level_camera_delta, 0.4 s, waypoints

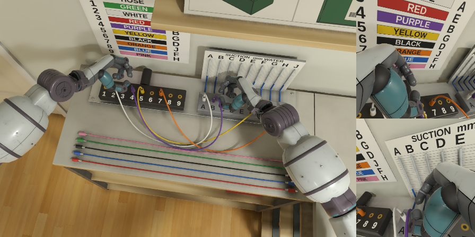R 141 993 454, -73 67 11, 14 0 99, 3, tips 24 41 133, 27 75 135, 8 54 92. L -171 935 486, 71 69 -11, -15 -1 -99, 3, tips 24 -41 133, 27 -75 136, 9 -54 93. Base. Camera 1094, -1 94 35, 100 1 0

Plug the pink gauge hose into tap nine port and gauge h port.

R579453441493500448501t500500500i500500500m500500499 L440482464507500551500t500500500i500500500m500500499 B500500500
